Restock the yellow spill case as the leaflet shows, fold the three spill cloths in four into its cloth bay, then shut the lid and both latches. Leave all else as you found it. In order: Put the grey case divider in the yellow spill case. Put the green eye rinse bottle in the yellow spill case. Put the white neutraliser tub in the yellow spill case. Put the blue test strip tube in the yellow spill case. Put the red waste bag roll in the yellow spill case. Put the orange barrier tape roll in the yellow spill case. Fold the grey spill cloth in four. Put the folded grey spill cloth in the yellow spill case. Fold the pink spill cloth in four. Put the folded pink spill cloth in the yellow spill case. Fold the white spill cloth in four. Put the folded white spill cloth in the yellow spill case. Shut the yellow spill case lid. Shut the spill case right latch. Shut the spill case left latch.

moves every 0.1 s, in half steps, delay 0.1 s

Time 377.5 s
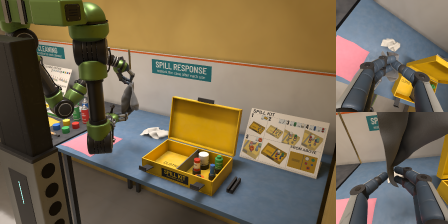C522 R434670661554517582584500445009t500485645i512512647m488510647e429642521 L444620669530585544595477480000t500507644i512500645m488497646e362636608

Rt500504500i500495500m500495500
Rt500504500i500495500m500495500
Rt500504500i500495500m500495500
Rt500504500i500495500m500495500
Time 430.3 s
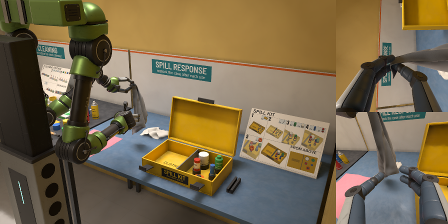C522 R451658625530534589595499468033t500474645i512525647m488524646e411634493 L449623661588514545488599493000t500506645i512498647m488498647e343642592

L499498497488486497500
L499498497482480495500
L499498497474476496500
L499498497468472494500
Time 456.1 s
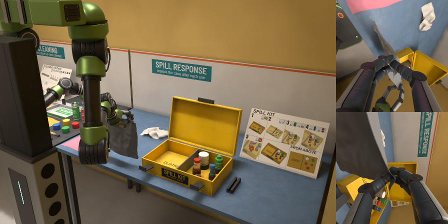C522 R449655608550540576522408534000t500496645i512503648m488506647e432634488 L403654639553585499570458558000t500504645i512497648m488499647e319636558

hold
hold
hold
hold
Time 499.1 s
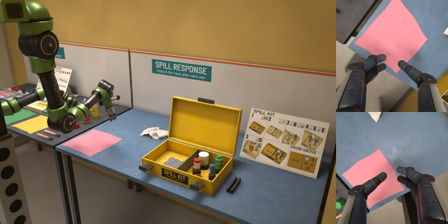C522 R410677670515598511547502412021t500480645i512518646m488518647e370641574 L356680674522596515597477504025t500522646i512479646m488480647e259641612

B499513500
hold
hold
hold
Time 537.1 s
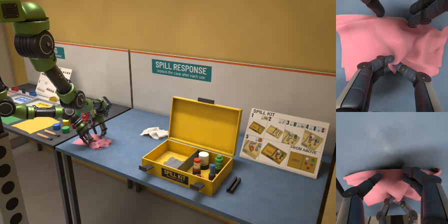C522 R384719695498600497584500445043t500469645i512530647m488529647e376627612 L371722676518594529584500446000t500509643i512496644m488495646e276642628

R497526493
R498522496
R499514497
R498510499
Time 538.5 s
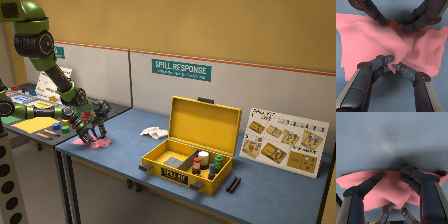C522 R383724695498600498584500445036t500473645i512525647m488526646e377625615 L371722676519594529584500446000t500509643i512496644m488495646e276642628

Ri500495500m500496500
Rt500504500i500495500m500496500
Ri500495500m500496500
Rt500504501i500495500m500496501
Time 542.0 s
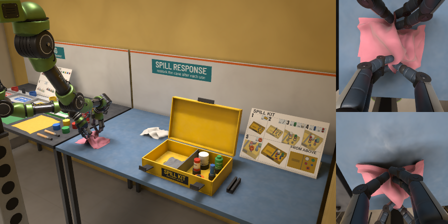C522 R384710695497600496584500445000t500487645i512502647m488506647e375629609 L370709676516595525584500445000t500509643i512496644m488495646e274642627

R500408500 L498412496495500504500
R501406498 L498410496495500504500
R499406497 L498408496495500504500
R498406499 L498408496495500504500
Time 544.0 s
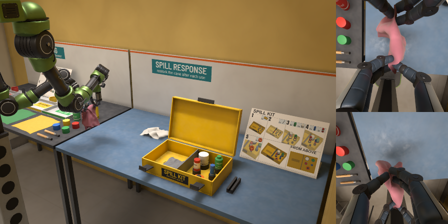C522 R384666695497600496584500445000t500487645i512502647m488506647e375630608 L370666674513597520584500445000t500509643i512496645m488495646e279641630

B500490500
B500479500
B501468499
B501458498
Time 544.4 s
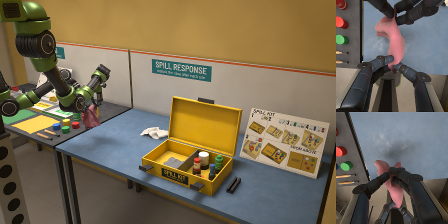C522 R389666692498600496584500445000t500487645i512502647m488506647e381630604 L375666671514597520584499445000t500509643i512496645m488495646e285641626

B501450498
B501443499
B501438499
B501435498
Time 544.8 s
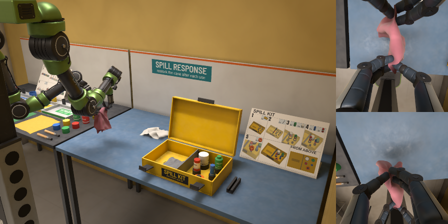C522 R411666679497600496584500445000t500487645i512502647m488506647e401630592 L397666658513597520583500445000t500509643i512496645m488495646e305641614

B501433498
B501433498
B501436498
B501440498
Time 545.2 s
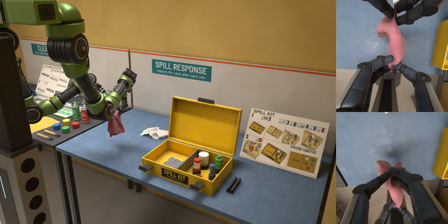C522 R435666664497600496583500445000t500487645i512502647m488506647e424630577 L421666643513597520583500444000t500509643i512496645m488495646e329641600

B501445498
B501452499
B501461499
B500471499
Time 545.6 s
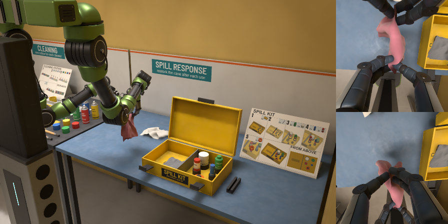C522 R453666653497600496583501444000t500487645i512502647m488506647e442630566 L439666632513597520583500444000t500509643i512496645m488495646e346641589

B500482499
B500492500
hold
hold
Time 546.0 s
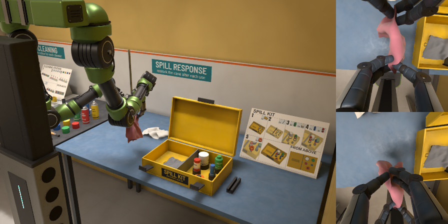C522 R457666650497600496583500444000t500487645i512502647m488506647e446630563 L442666630513597520583500444000t500509643i512496645m488495646e350641587

hold
hold
hold
hold
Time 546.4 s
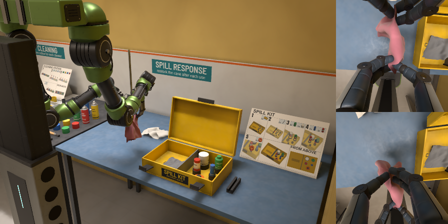C522 R456666651497600496583500444000t500487645i512502647m488506647e446630563 L442666630514597520583500444000t500509643i512496645m488495646e350641587

hold
hold
hold
hold
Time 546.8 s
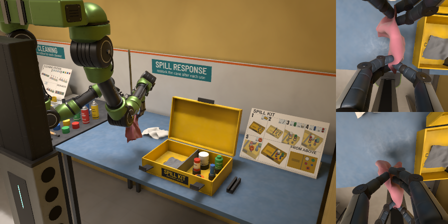C522 R456666650497600496583500444000t500487645i512502647m488506647e446630563 L442666630514597520583500444000t500509643i512496645m488495646e350641587

hold
hold
B500496500
B501486500
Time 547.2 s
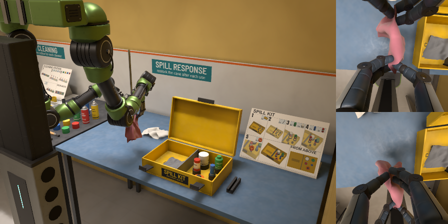C522 R457666650497600496583500444000t500487645i512502647m488506647e446630563 L442666630514597520583500444000t500509643i512496645m488495646e351641586

B501473501
B501461501
B501450501
B502442501
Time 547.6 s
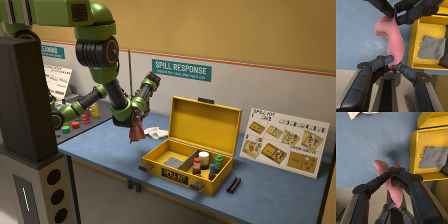C522 R468666643497600496583500444000t500487645i512502647m488506647e459630555 L454666623514597520583500444000t500509643i512496645m488495646e363641579

B503438501
B503438501
B502440501
B502444502
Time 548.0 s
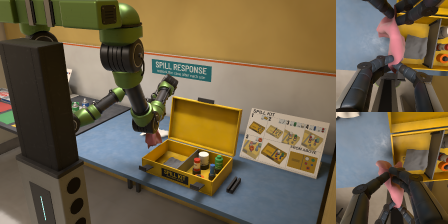C522 R491666630497600496583501445000t500487645i512502647m488506647e480630543 L477666609513597520583500444000t500509643i512496645m488495646e385641566

B501452501
B501463501
B501475500
B501487500
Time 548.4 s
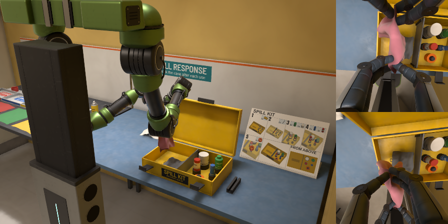C522 R505666621497600496583501445000t500487645i512502647m488506647e494630534 L491666600513597520583501445000t500509643i512496645m488495646e399641557

hold
hold
hold
hold
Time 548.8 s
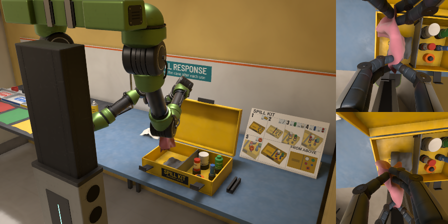C522 R504666622497600496583500445000t500487645i512502647m488506647e495630534 L490666601514597520583500445000t500509643i512496645m488495646e399641557

hold
hold
hold
hold
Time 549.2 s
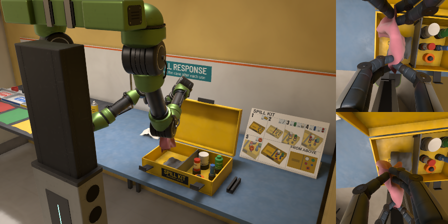C522 R506666621497600496583500445000t500487645i512502647m488506647e495630534 L492666600513597520583500445000t500509643i512496645m488495646e400641557

hold
hold
hold
hold
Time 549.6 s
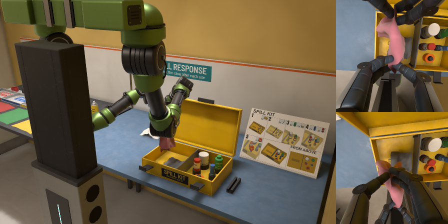C522 R505666622497600496583500445000t500487645i512502647m488506647e495630534 L491666601513597520583500445000t500509643i512496645m488495646e400641557

R499504497 L499504497
R498510499 L498510499
R496522500 L496522500502500501500
R493532503502500501500 L493532500
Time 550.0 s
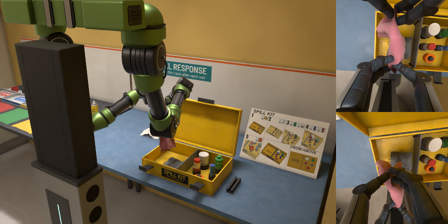C522 R505667621497600496583500445000t500487645i512502647m488506647e495630534 L491667601513597520583500445000t500509643i512496645m488495646e399641557

R492544502501498503500 L492544502502500504500
R491552504502498504500 L489552503
R488556504 L488556504502498504500
R487556506504500505500 L485556505502498504500
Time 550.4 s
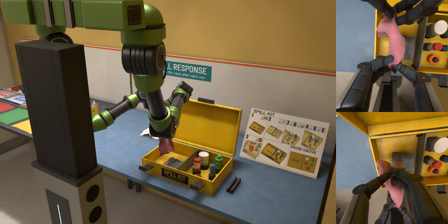C522 R504675622495600497584502445000t500487645i512502647m488506647e495631533 L490675601511597521583502445000t500509643i512496645m488495646e397642555

R480552509506500506500 L480552509506498506500
R475548513506500509500 L475548513506500509500
R467540519507500511500 L468542517508500510500
R462536523510500514500 L463538521509500513500
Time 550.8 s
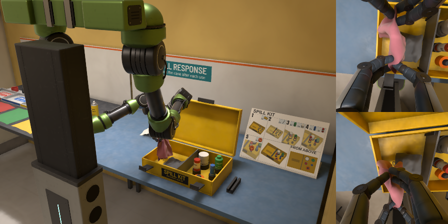C522 R500683624491600499584507446000t500487645i512502647m488506647e494631533 L486683604507597524584507446000t500509643i512496645m488495646e395642554

R460532527510500514500 L459534524510500514500
R458532525512500515500 L456532524511500516500
R455530526511500516500 L455530526511500516500
R455530526509500515500 L455528526509500515500
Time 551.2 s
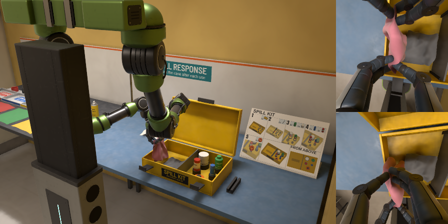C522 R494688629484599504583516446000t500487645i512502647m488506647e493630534 L480688608500596529583516446000t500509643i512496645m488495646e394642554

R458526525509500513500 L458526525509500513500t500484492
R463522521507500511500 L461522520507500511500
R470516517506500509500 L469518516506500509500
R478512512506502506500 L479512511
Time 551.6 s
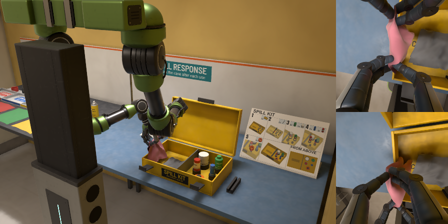C522 R488692633477597508582523447000t500487645i512501647m488506647e493629536 L474692612494594533581524447000t500509643i512496645m488495646e393642553

L487506506
R494502501503500502500
L498500499502500501500
hold
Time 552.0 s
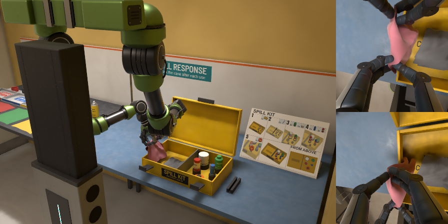C522 R486693634476597510581526447000t500487645i512501647m488506647e493629536 L472693613493594534581525447000t500509643i512496645m488495646e392642553

L499498497
hold
hold
R498498499
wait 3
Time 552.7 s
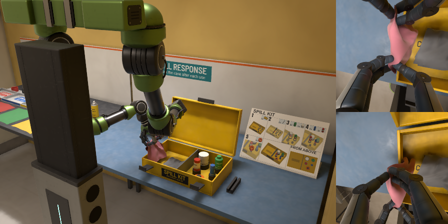C522 R486693634476596510581526448000t500487645i512501647m488506647e493629536 L472693613492594534581526447000t500509643i512496645m488495646e392642553

R502500497 L502500494
R507502493498500499500 L507502493498500499500
R515508488498500496500 L516508486498500496500
R522512483496500495500 L523512482496500495500
R530516479495500492500 L529516476495500492500
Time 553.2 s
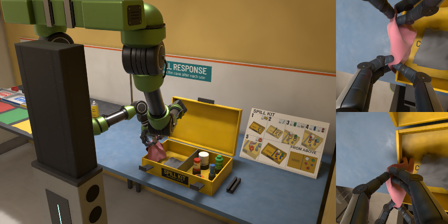C522 R487694633476597509581525447000t500487645i512501647m488506647e493629536 L474694612493594533581525447000t500509643i512496645m488495646e393642553

R537518476495502490500 L536518473495500490500
R541518472493500489500 L540518471493500489500
R543518470491500487500 L540518471491500487500
R543518470491500485500 L541518469491500485500
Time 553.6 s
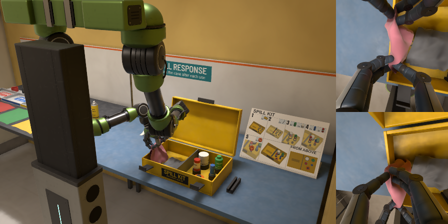C522 R493697629481598506582519447000t500487645i512501647m488506647e494630534 L479697608498595531583519447000t500509643i512496645m488495646e394642553

R540520471491500485500 L540520471489500484500
R539520472488500481500 L540522471488500481500
R539524472487500480500 L539524472487500480500
R538526474485500479500 L536526473486500477500
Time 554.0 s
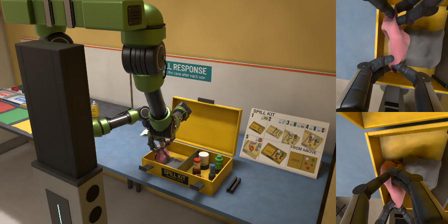C522 R500700625490599500584509446000t500487645i512501647m488506647e495630534 L486700604506597525584509446000t500509643i512496645m488495646e394642554

R538528474486500477500 L536528473486500477500
R537530476484500476500 L535530475484502476500
R535530475485500474500 L533532474484500476500
R534532476484500473500 L532532475484500473500
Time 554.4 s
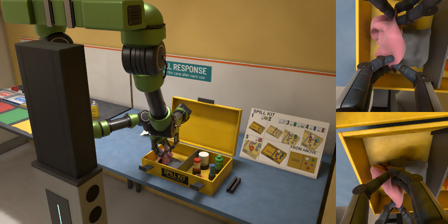C522 R506705621501600492584495446000t500488645i512501647m488506647e495630535 L492705600517597517584495446000t500509643i512496645m488495646e395642554

R534532476484500473500 L532534475484500473500
R533532478484500473500 L532534475482500472500
R533534478484500473500 L532534475482500472500
R530532479484500476500 L530532479484500473500
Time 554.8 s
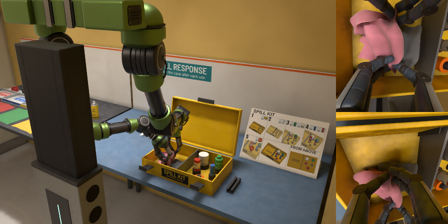C522 R512710617515598484582478447000t500488645i512501647m488506647e494629537 L498710596531595509582479447000t500509643i512496645m488495646e396642555

R526530481486500477500 L526530481486500477500
R519522486490500482500 L519524486490500482500
R514514490492500486500 L512516489492500486500
R507508493 L507508493
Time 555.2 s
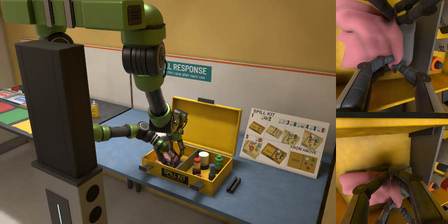C522 R516715614526594477579465449000t500488645i512502647m488506647e494627539 L502714593541591502579465449000t500509643i512496645m488495646e397642556

hold
hold
hold
hold
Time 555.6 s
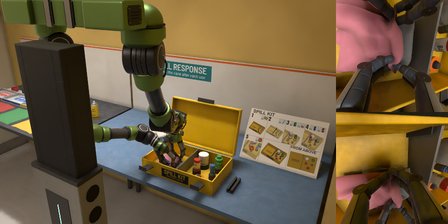C522 R517715614528593475578463450000t500488645i512502647m488506647e494627540 L503715593544590501578462450000t500509643i512496645m488495646e397641556

Rt500519490i500486492m500485492 Lt500486493i500509495m500512494
Rt500509495i500498496m500496496 Lt500496498i500499499m500501498
Rt500497500i500512500m500508499 Lt500508501i500488501m500489500
Rt500492501i500516500m500512500 Lt500512502i500484502m500486501
Rt500490501i500516500m500512500 Lt500514503i500484502m500485501
Rt500493501i500510500 Lt500508502i500491502m500491501
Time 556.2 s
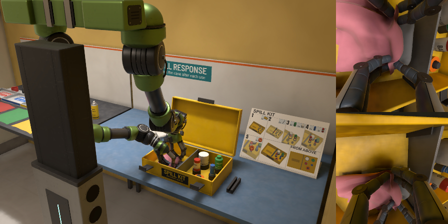C522 R517715614529593475578463450012t500484645i512513646m488514646e494627540 L503715593544590501578462450015t500517644i512485646m488485646e397642556

Rt500498500i500504500m500503500 Li500497500m500497500
hold
Lt500499500i500501500
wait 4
R499498497
hold
hold
R498494499 L498494499
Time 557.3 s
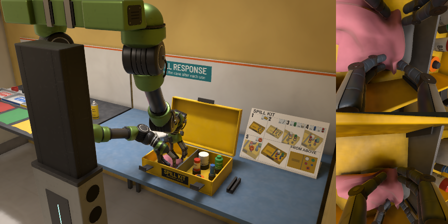C522 R517715614529593475578463450022t500480645i512519646m488519646e494627540 L503715593544590501578462450025t500521646i512480647m488479646e397641556

R496488500 L496490500
R493480500 L492480502
R489474503 L489474503
R489470503 L488470504
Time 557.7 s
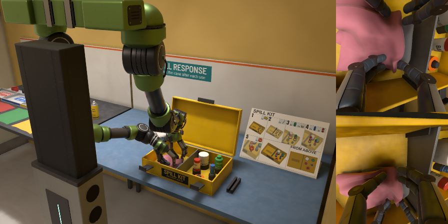C522 R516713614529593476578463450022t500480645i512519646m488519646e493627539 L502713593544590501578462450025t500521646i512480647m488479646e396642555

R488466504 L488468504
R490460505501500503500 L487462506502500504500
R490454508503500507500 L485454505505500508500
R491444506509500513500 L482446503509502513500
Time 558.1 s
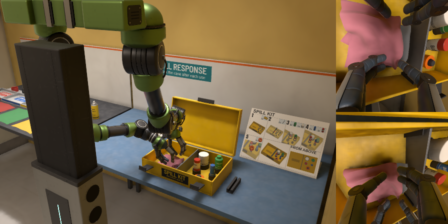C522 R514708615528593476578464449022t500480645i512519646m488519646e493628538 L500708594543590501578464449025t500521646i512480647m488479646e394642554

R491438506511500516500 L478440501511500516500
R492432505513500520500 L477436499513500520500
R492432505513500520500 L477434499513498520500
R494438506512500519500 L479440499512500519500
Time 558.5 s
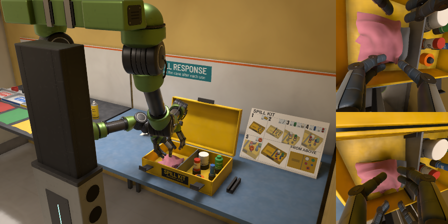C522 R513698617519597482581475447022t500480645i512519646m488519646e493630534 L497698594534594507581474447025t500521646i512480647m488479646e392642552

R495452504509500515500 L481452500509500515500
R496468502 L488470500
hold
R498492499
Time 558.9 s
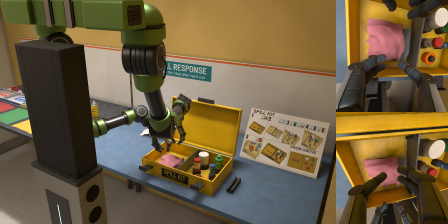C522 R512692617512598486583482447022t500480645i512519646m488519646e494631533 L495693595528595511582482446025t500521646i512480647m488479646e391642552

hold
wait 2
Lt500495502i500502502m500503502
Lt500473500i500503506m500506505
Lt500453493i500509507m500509508
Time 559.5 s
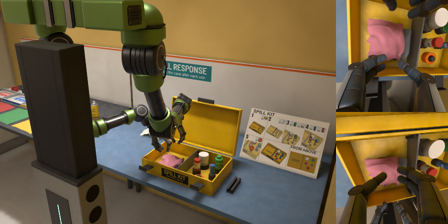C522 R512692617512598486583482447022t500480645i512519646m488519646e494631533 L495692595528595511582482446022t500519647i512480648m488480648e391642552

Lt500448485i500511506m500511506
Lt500462484m500508504
Li500508501
Lt500483489i500504500m500504500
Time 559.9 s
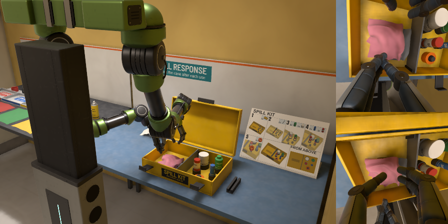C522 R512692617512598486583482447022t500480645i512519646m488519646e494631533 L495692595528595511582482446000t500481644i512479657m488479657e391642552

Lt500486491i500513495m500515495
Lt500498496i500517485m500516484
Lt500511500i500516466m500514466
Lt500518500i500508457m500510456
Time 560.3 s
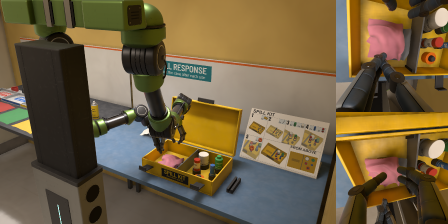C522 R512692617512598486583482447022t500480645i512519646m488519646e494631533 L495692595528595511582482446000t500480644i512483652m488483652e391642552

Li500504465m500504463
Lt500517505m500499477
Lt500517509i500501485m500500488
Li500500488m500500491
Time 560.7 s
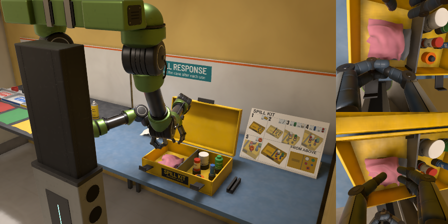C522 R512692617512598486583482447022t500480645i512519646m488519646e494631533 L495692595528595511582482446000t500475628i512486621m488486621e391642552

Lt500523516i500504503m500501489
Li500504503
Li500494505m500502490
Li500490506
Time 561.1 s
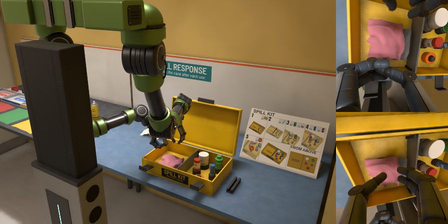C522 R512692617512598486583482447022t500480645i512519646m488519646e494631533 L495692595528595511582482446000t500476627i512487623m488486619e391642552

Lt500522517i500492505
Lm500502490
Li500493505
Lt500521517m500502489
Lm500502489
hold
Li500493504
hold
Li500493504
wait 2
Lt500514510i500506502
Lt500512508i500495504
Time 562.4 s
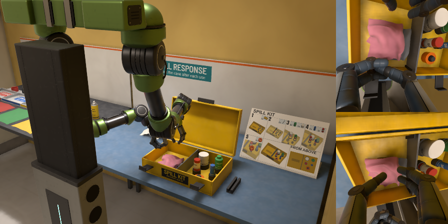C522 R512692617512598486583482447022t500480645i512519646m488519646e494631533 L495692595528595511582482446000t500476628i512486626m488486620e391642552

Li500488505
Lt500513509i500489505
Lt500514510
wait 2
Lt500515511
